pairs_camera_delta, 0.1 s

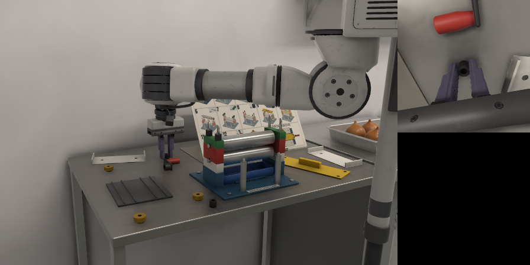R -107 72 1259, 0 97 25, -89 11 -44, 18. Base. Camera 400, 0 -97 -25

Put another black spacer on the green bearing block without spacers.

grip=-18
